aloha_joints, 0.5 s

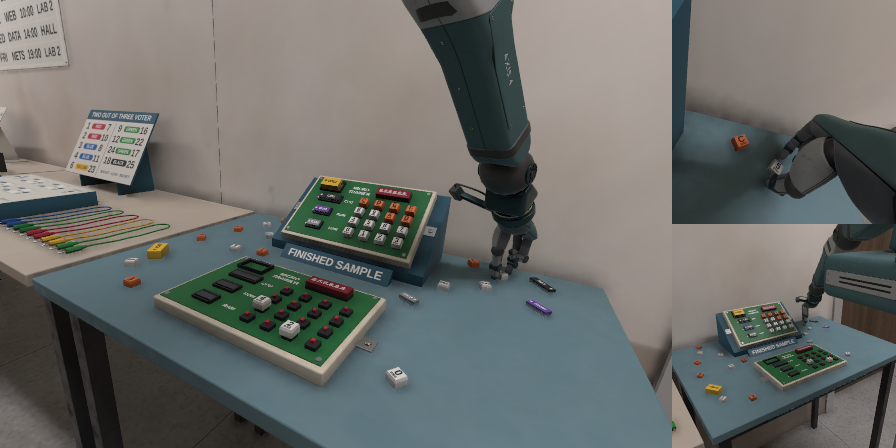R joints 20 96 40 6 10, 749 -223 17, 5 9 -99, 89 -46 0, 15, tips 15 26 125, 15 68 125, 6 44 74. Torso joints 842. Base. Camera 63 -249 272, 82 50 -29, 53 -85 5
[0.342, 1.678, 0.700, 0.106, 0.176, 0.16, 0.015, 0.026, 0.125, 0.015, 0.068, 0.125, 0.006, 0.044, 0.074, 0.842, 0.000, 0.000, 0.000]

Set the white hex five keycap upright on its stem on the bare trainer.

[0.350, 1.665, 0.744, 0.060, 0.293, 0.03, 0.015, 0.034, 0.124, 0.015, 0.060, 0.126, 0.006, 0.044, 0.074, 0.842, 0.000, 0.000, 0.000]
